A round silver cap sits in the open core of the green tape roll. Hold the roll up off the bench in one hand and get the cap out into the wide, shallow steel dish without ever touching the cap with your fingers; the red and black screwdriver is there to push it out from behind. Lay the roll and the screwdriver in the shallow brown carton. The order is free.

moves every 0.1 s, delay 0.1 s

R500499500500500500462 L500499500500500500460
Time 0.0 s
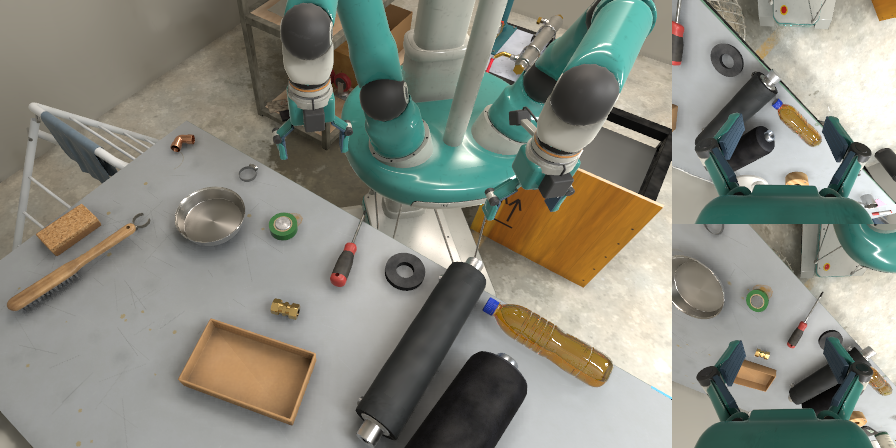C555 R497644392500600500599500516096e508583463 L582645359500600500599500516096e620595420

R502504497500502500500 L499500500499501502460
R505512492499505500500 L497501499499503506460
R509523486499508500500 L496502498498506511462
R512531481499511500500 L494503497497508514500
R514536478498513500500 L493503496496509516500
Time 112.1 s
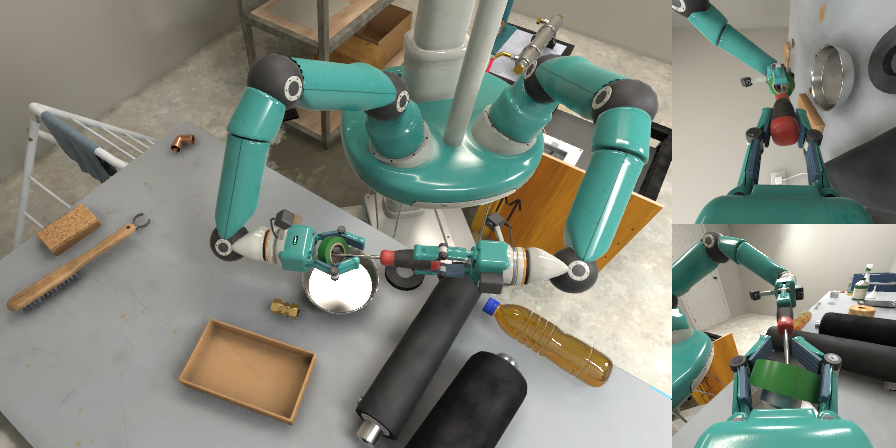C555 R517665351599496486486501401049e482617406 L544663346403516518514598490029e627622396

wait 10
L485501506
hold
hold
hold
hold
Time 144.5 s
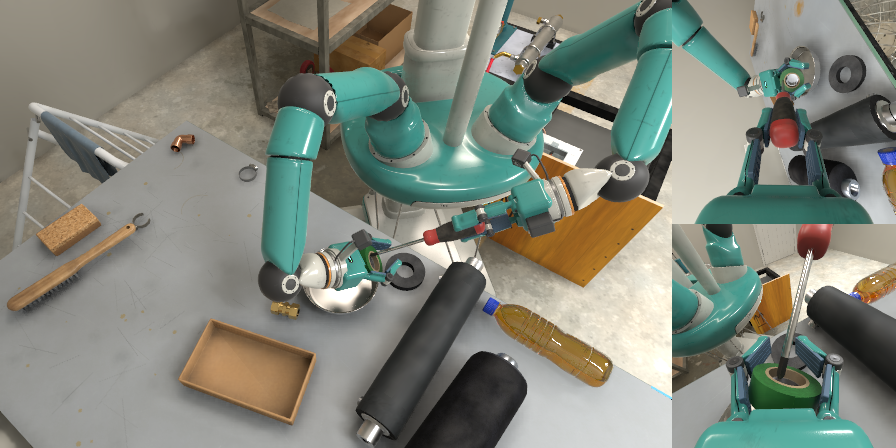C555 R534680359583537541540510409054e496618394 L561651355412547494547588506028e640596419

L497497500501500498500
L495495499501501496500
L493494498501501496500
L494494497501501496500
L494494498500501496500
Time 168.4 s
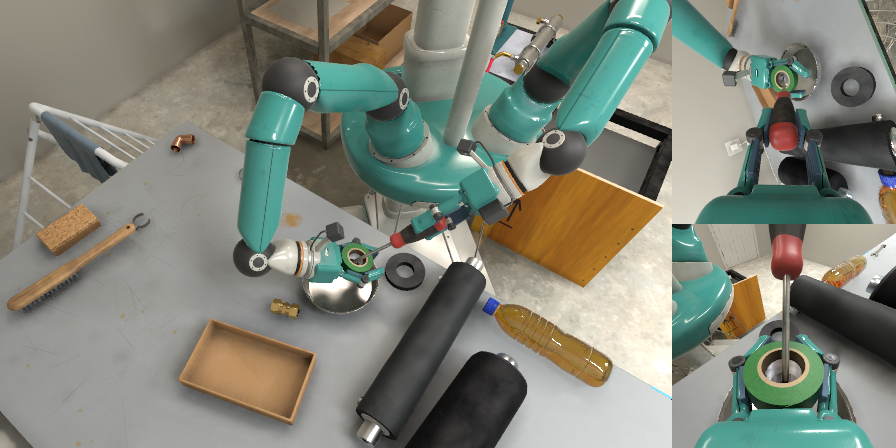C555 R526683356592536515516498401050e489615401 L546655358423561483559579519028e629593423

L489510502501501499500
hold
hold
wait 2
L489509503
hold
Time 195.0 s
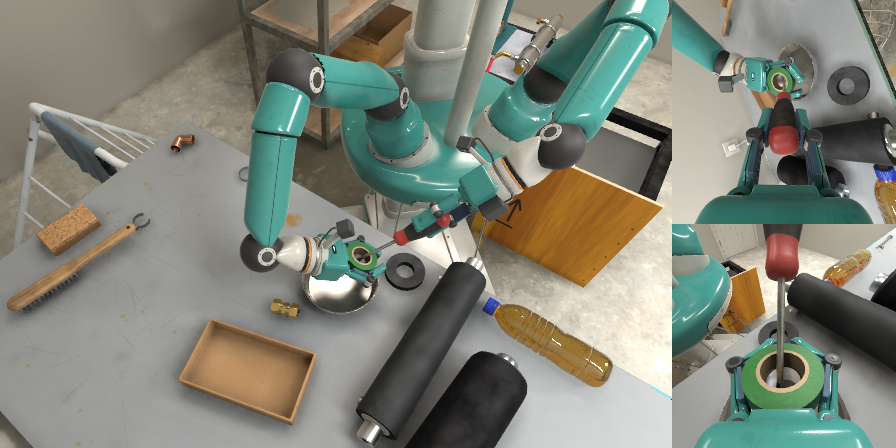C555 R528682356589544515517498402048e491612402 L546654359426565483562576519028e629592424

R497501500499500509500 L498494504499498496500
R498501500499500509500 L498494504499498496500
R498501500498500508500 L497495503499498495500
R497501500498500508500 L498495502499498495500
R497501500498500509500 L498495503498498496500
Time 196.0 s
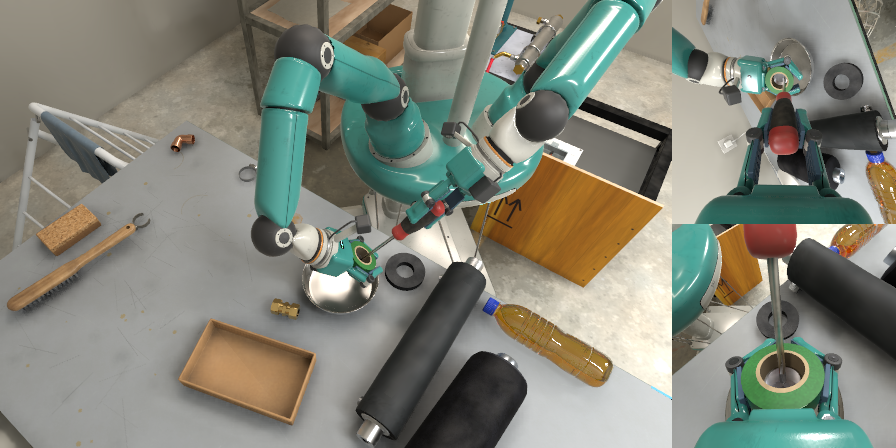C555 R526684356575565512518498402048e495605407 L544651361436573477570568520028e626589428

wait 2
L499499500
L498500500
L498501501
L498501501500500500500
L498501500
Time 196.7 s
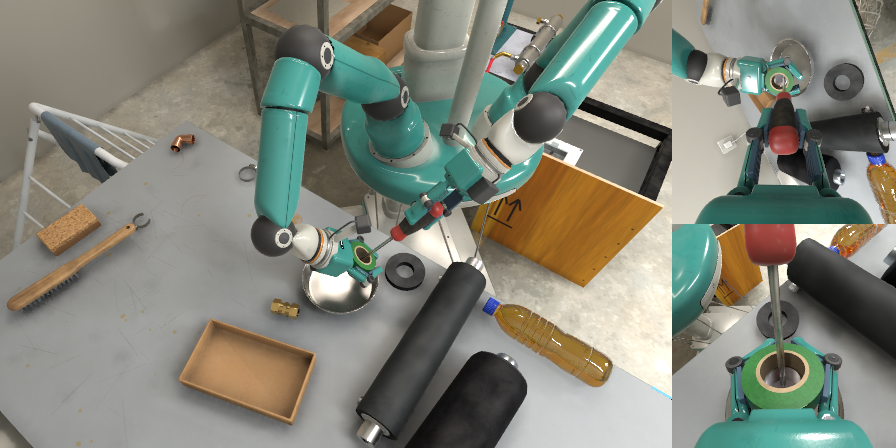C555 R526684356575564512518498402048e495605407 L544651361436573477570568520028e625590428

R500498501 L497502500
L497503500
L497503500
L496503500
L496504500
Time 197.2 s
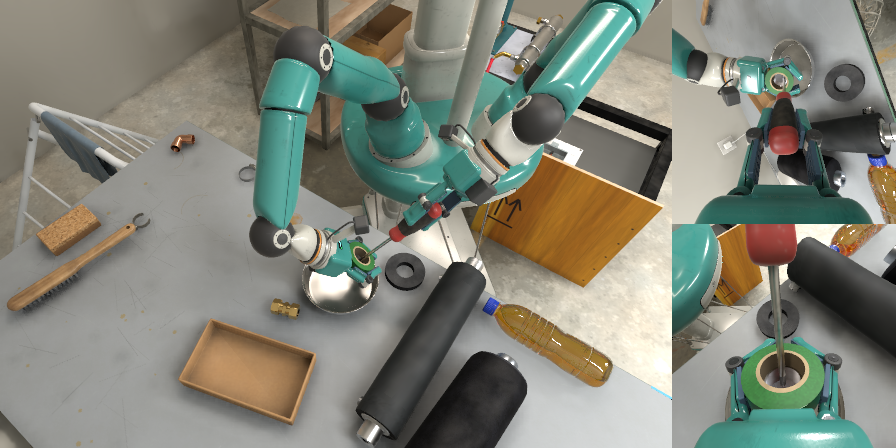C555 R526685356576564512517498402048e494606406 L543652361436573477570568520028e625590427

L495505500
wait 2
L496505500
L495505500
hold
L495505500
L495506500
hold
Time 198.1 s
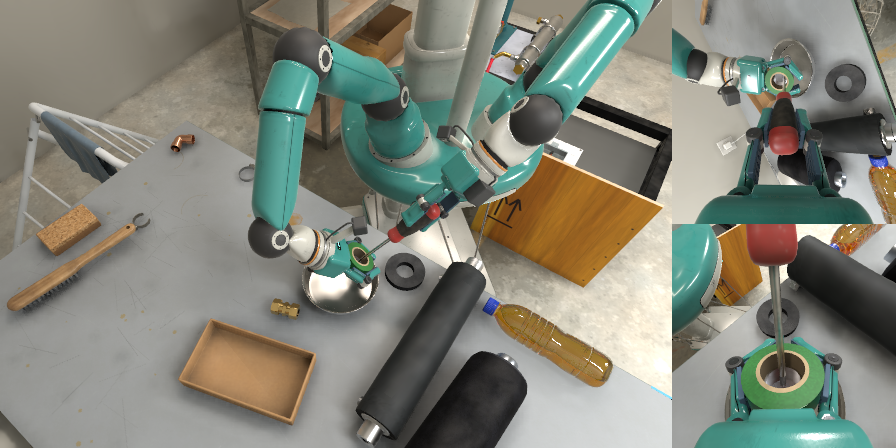C555 R525685356576564512517498402048e494606406 L542652360436573477570568520028e624590427

hold
L494506500
L494507500
hold
L494507501
L494507501
hold
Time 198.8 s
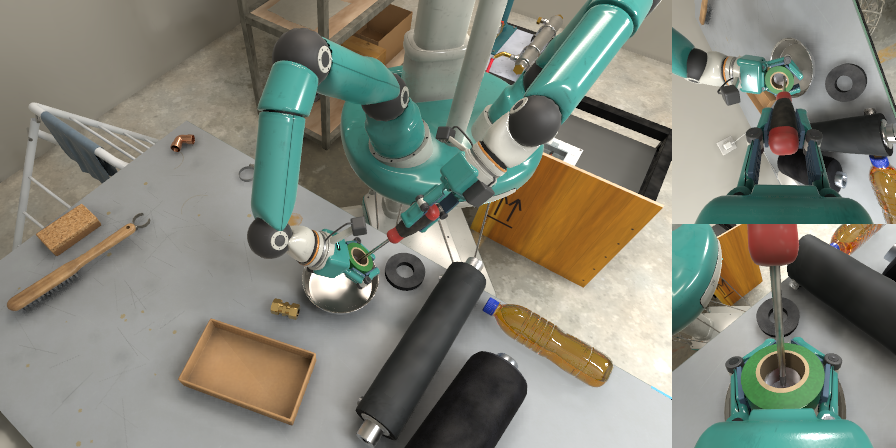C555 R525685356576564512517498402048e494606406 L542652360436573477570568520028e624590427

L493508500
hold
hold
L493509501
hold
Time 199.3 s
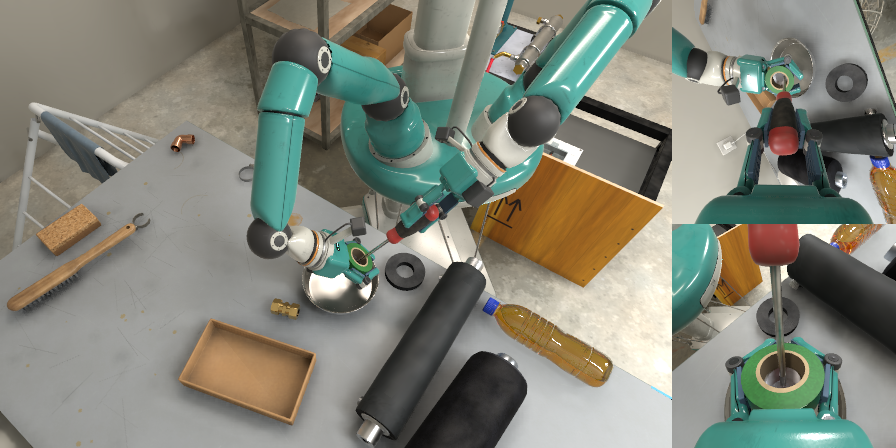C555 R525685356576564512517498402048e494606406 L542652360436573477570568520028e624590427

hold
hold
hold
hold
hold
hold
L493509501
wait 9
L493509501
hold
hold
hold
L492509501
hold
L492510501
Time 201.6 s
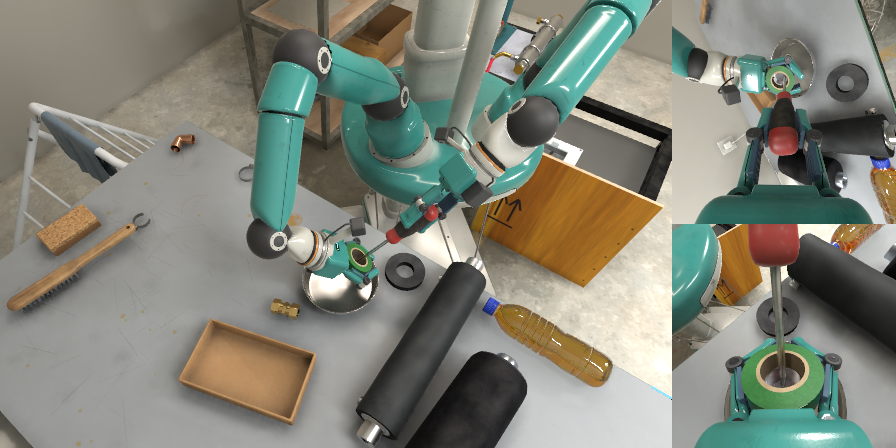C555 R525686356576564512517498402048e494606406 L542653360436573476570568520028e624590427

hold
hold
hold
hold
L492510501
hold
hold
L492511501
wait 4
L492511501
hold
hold
hold
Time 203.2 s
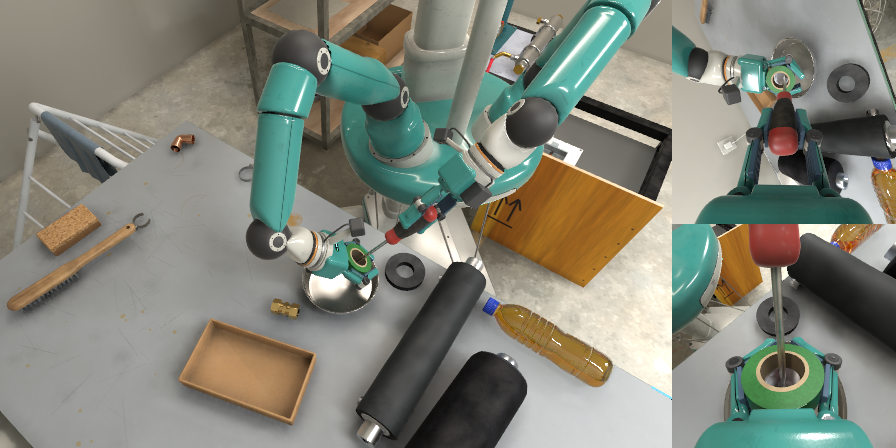C555 R525686356576563512517498402048e493607406 L541653360436573476570568520028e623591426

L492511501
L492512501
hold
hold
hold
L491512501
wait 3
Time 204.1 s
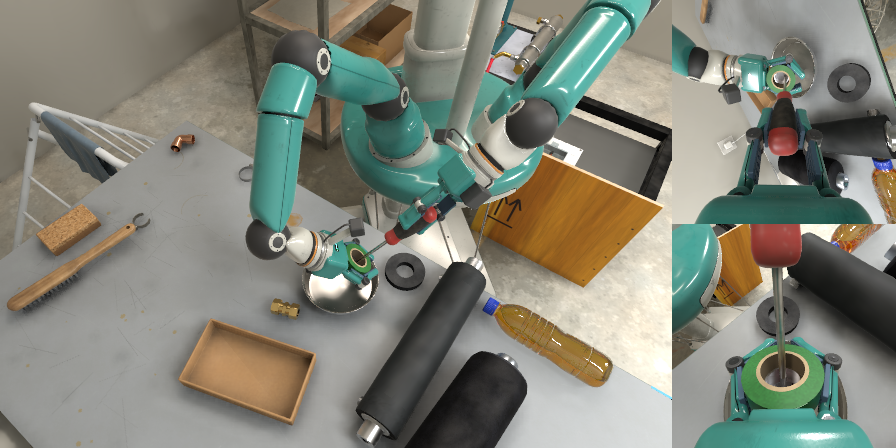C555 R525686356577563512517498401048e493607406 L541653359436573476570569520028e623591426

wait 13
L491512502
hold
L491513502
hold
hold
hold
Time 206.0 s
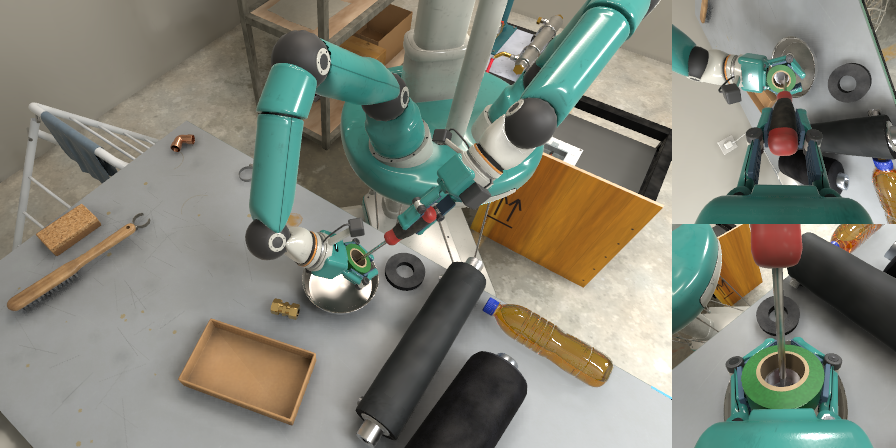C555 R524686356577563512517498401048e493607406 L541653359436573476570569520028e623591426

L491513502
hold
hold
hold
L491513502
L490514502
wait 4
L490514502
hold
hold
hold
L490515502
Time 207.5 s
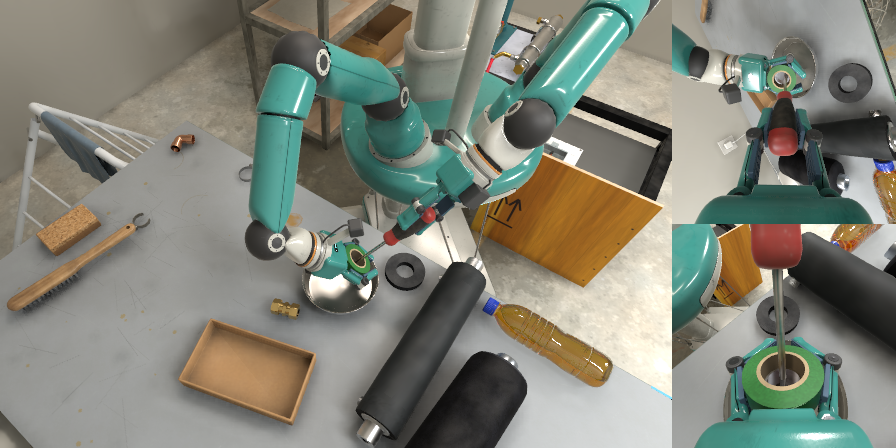C555 R524686356577563512517498401049e493607406 L540653359436573476570569520028e623591426

hold
hold
hold
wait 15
L494510502
L498506503
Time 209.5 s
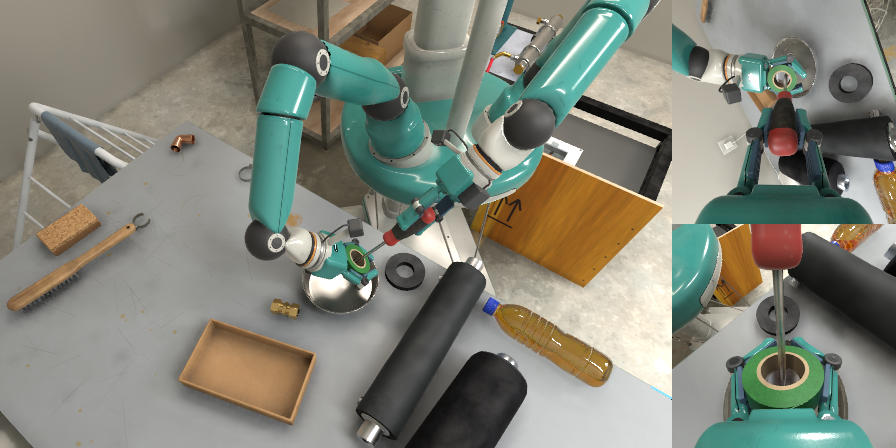C555 R524686356577563512517498401049e493607406 L540653359435572476570569520028e623591426

L501503504
L502500504
L504497503
L506496502
R502497501499497501500 L506496498503502501500
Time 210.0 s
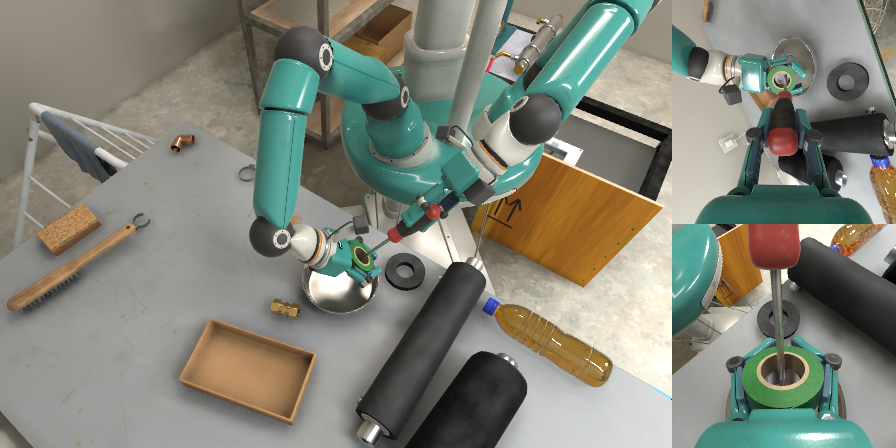C555 R526684356576564512517498402049e494605407 L542652360436573476570569520028e625590427

R501498503499493501500 L505498494504503503500
R500498503499491501500 L504500492505504504500
R500499503499491501500 L504500491504504505500
R501498503499492500500 L504499492504504506500
R501498503499492500505 L504500492504504506500
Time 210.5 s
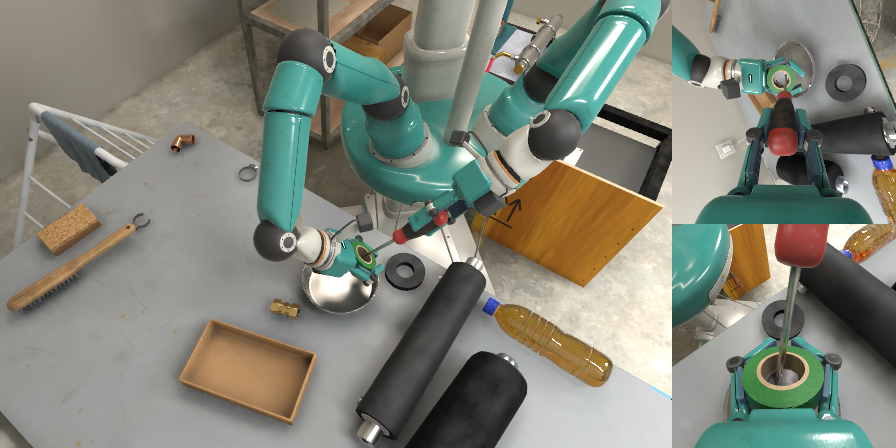C555 R527684357573566520528497404049e496606405 L545652357431570485567571521028e626593423

R500498503499492501500 L504501491504504505500
R500498503499491501500 L504501491503504505500
R501498503499491500500 L504501492503504506500
R501498503499492500500 L503501493503504506500
L501501496
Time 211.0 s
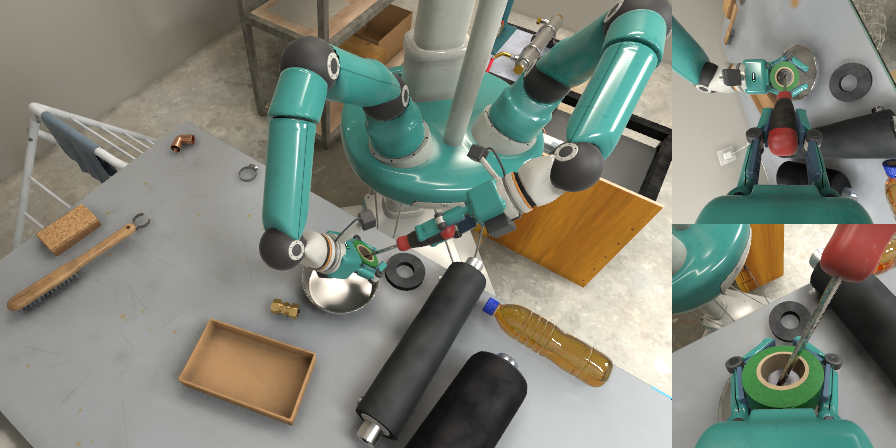C555 R527684358569566530543496410050e497607402 L547653352423564495562576521028e627598416

L499500499
R500499502 L497500501
L497501501
L497502501
L496502501
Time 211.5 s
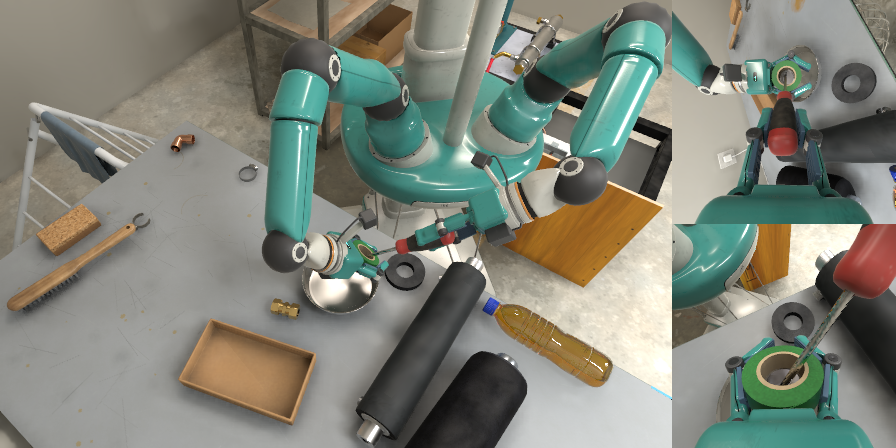C555 R527684359568567532546495411051e497608402 L547654351421562498560577521028e627600413

L495502502
L495502502
L495503501
L495504500
L494505500
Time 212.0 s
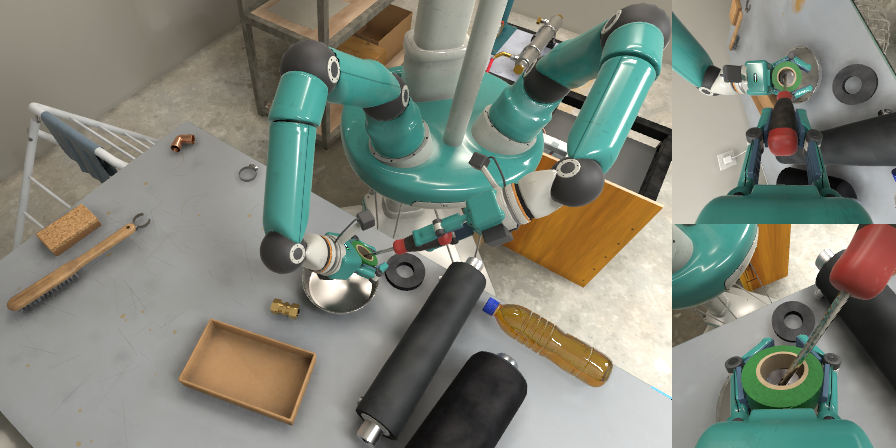C555 R527684359568566532546495411052e497608401 L546654351421561498560577521028e626600413

L494505501
L493505501
L493505502
L493505502
L494505502500500500500
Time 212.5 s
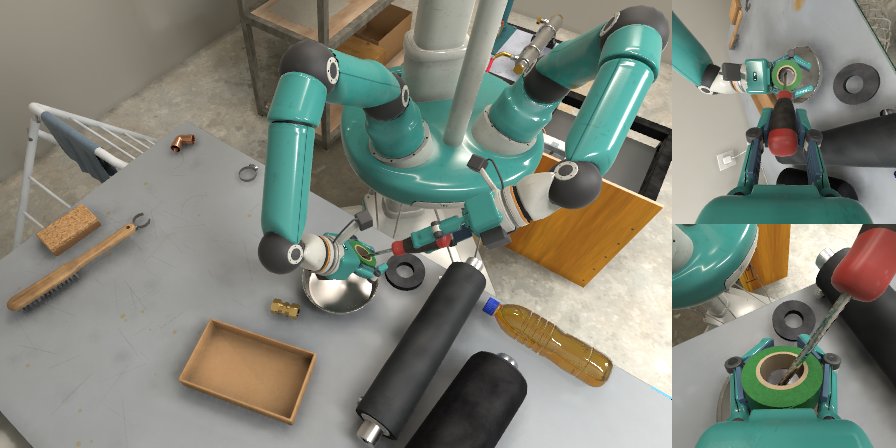C555 R526684359569566531546495411052e497608401 L545655351421561498560577521029e626601412

hold
hold
hold
L493504503
L492505502
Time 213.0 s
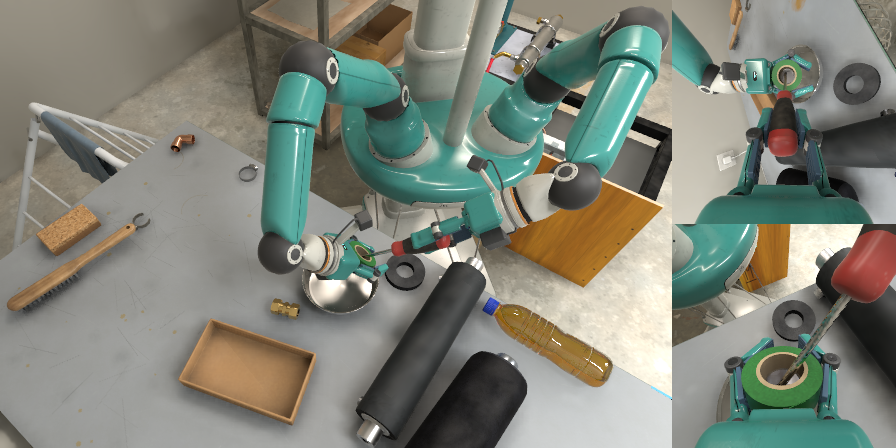C555 R526685359569566531546495411053e497609401 L545655351421561498559578521028e626601412

L492506502
L492507502
L492507503
L491507503
hold
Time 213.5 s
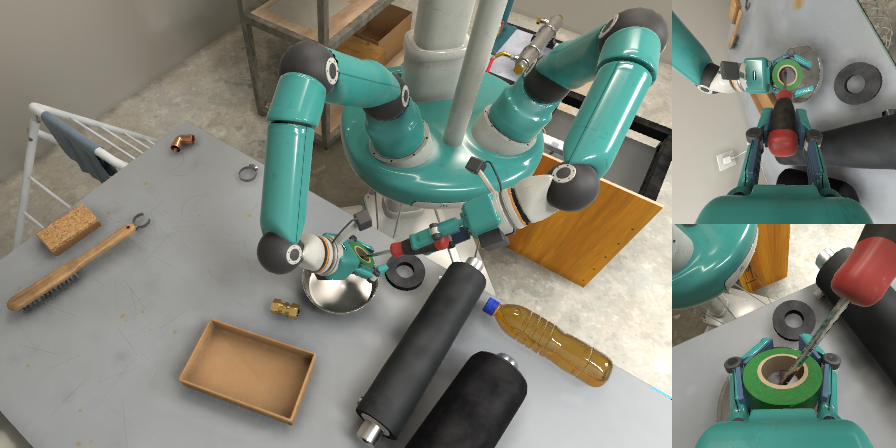C555 R526685359569565531546495411053e496609401 L545656350421561498559578521028e625601412

L491506503
hold
L492506503
hold
hold
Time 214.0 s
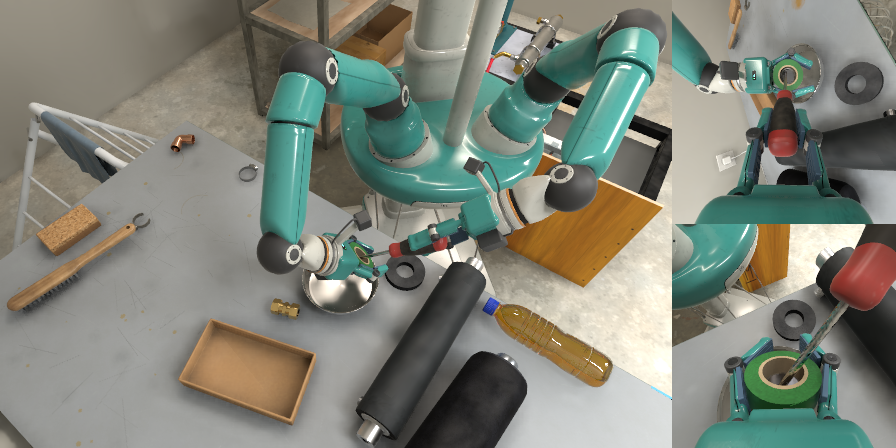C555 R526685359569565531546495411053e496609401 L544656350421561498560577521028e625601412

R505494500499499502490
L494504504
L495504504
hold
R505496500
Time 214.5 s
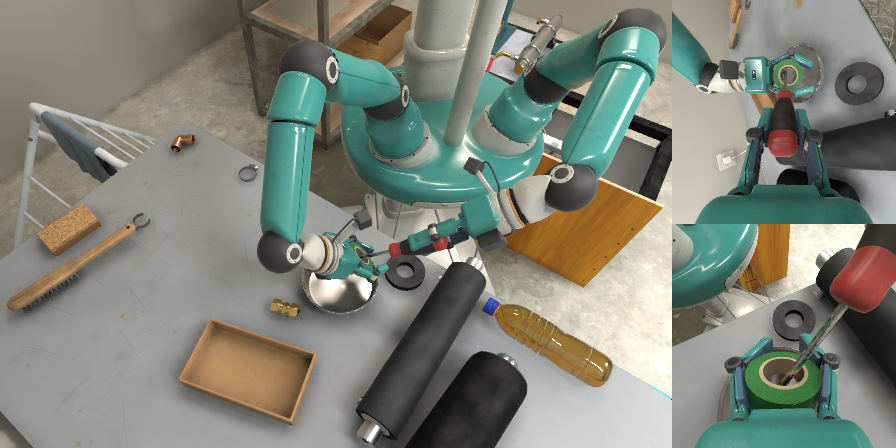C555 R526684359569566531546494411052e496608402 L544656350421561497559578521028e625601412

hold
R504496499498499504500 L494504503
R504497499497499507500
R503498499496499508500
R503498499496500508500
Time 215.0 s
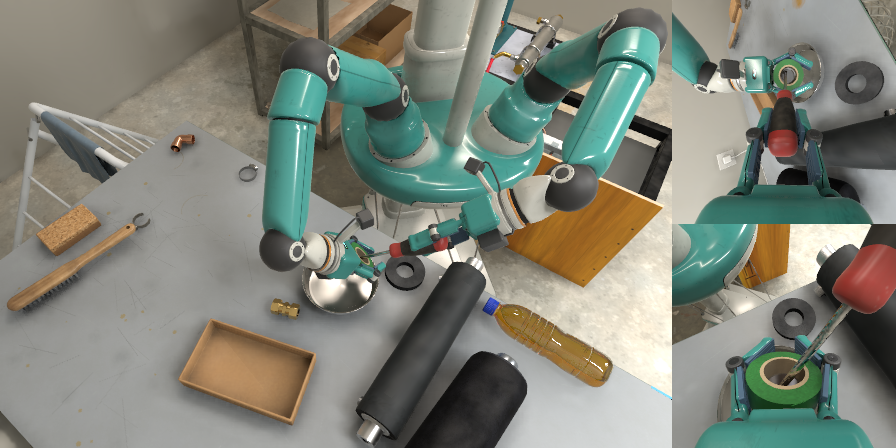C555 R526685359566569530546494411051e497607402 L544656350421561497559578521028e625601412

R503498499496500508500
R503497499497500508500
R503496499498499506500 L493506504
L492507504
L490508504
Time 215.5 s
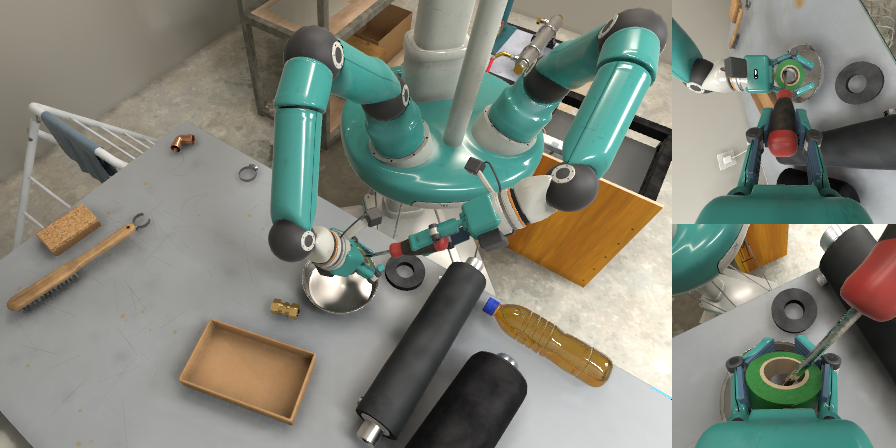C555 R525686359559576526546495411051e498604405 L544656350421561497559578521028e625601412

L490508504
L490508505
L490508505
L489508505
L489509505
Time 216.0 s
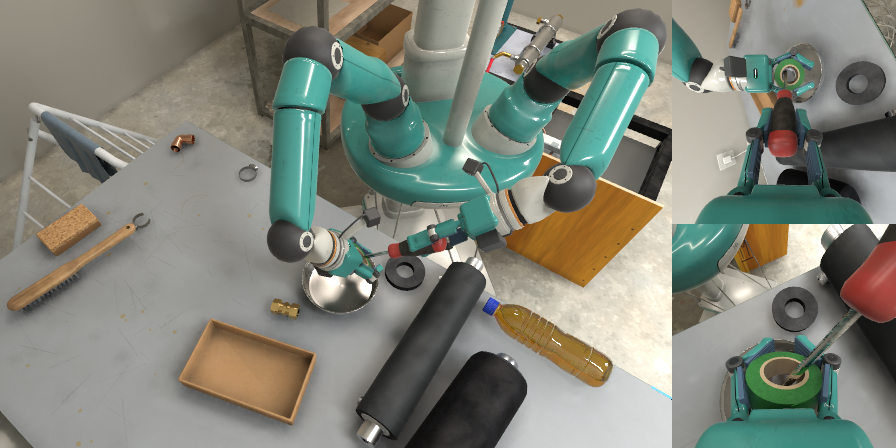C555 R525686359560576526546494411051e498604405 L544656350421561497559578521028e625601412

hold
L489509506
R507494499499499503500
hold
R507493499 L488509506
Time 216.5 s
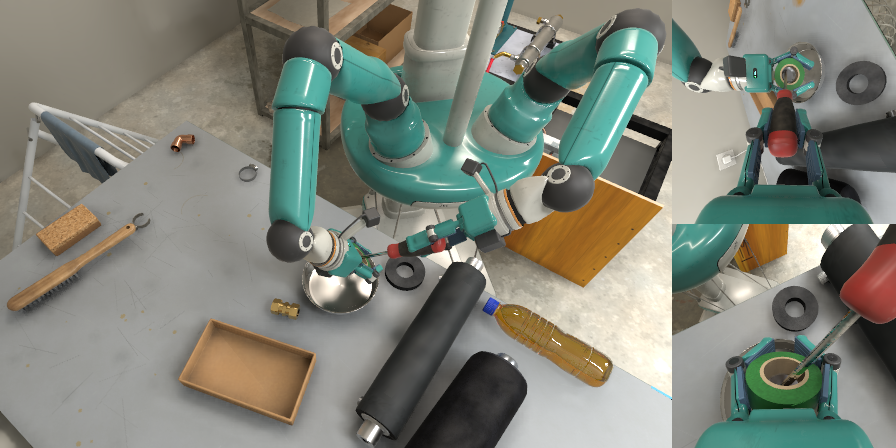C555 R524686359560576526546494411051e498604405 L543657350421561497559578521028e624601412

hold
hold
hold
hold
hold
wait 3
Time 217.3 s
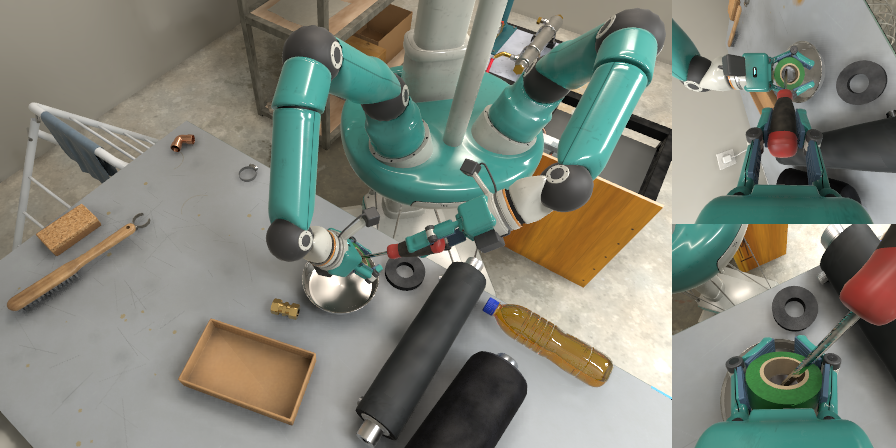C555 R524686359560576525546494411051e498604405 L543657350421561496559578521028e624601412

hold
hold
hold
hold
L500498500
hold
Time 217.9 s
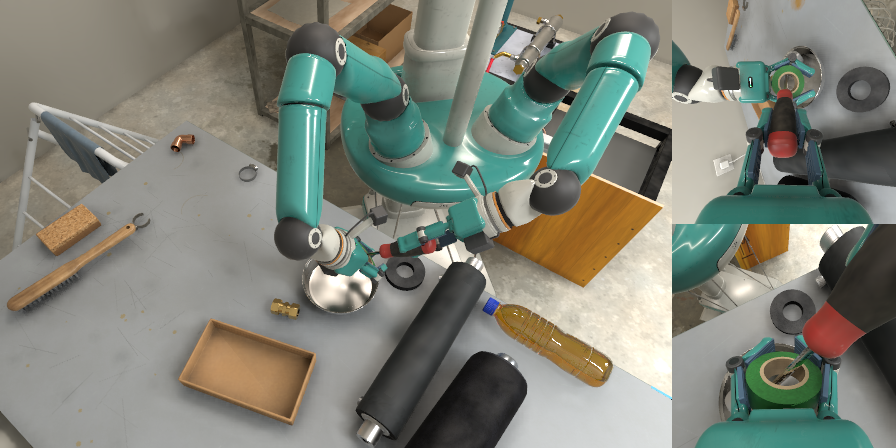C555 R526685358557578526547495412051e500603405 L540659351421561498560577521028e622602411

hold
hold
hold
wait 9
R498497499500502502500 L499499501499499503500
R496496498500505504500 L499500501497497506500
